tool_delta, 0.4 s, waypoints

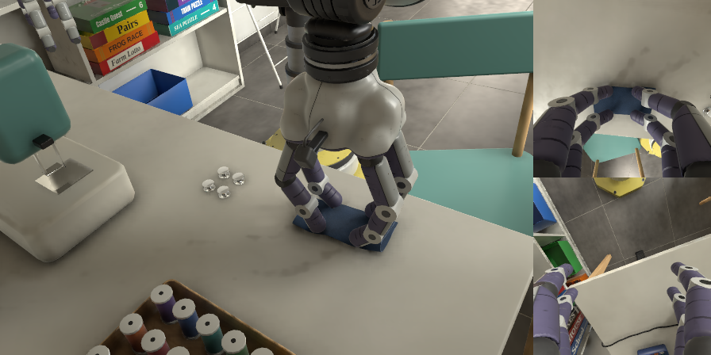R -597 381 1142, 0 100 0, 53 0 -85, 202, tips 29 -117 235, 29 116 235, -29 116 235, -29 -116 235. L 53 491 492, 0 100 0, -86 0 51, 38, tips 29 32 235, 29 -32 235, -29 -32 234, -29 32 234. Camera 516, -8 64 77, 99 13 0

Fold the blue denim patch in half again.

R500501501500500500500 L500500503500500501498t501497500i500502500m500503500r500498501
